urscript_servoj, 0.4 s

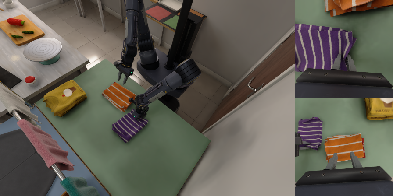R joints -41 13 -17 129 -49 32 61, 397 -122 964, 42 0 -91, 0 -100 0, 41. L joints -8 46 4 103 -40 36 -52, 472 116 815, 7 -1 -100, -99 9 -7, 18. Torso joints 496. Base. Camera 773 366 1747, -43 -29 -86, -65 75 7
servoj([-0.7191, 0.2285, -0.3010, 2.2511, -0.8534, 0.5551, 1.0689]) # right
rq_move(160) # right
servoj([-0.1401, 0.8112, 0.0625, 1.8051, -0.6931, 0.6359, -0.9042]) # left
rq_move(214) # left
set_torso([0.496])
set_base([0.000, 0.000, 0.0000])

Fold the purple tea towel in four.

servoj([-0.7188, 0.2286, -0.3006, 2.2504, -0.8523, 0.5556, 1.0677]) # right
servoj([-0.1389, 0.8201, 0.0639, 1.7922, -0.6915, 0.6408, -0.9076]) # left
rq_move(236) # left
set_base([0.000, 0.000, -0.0001])
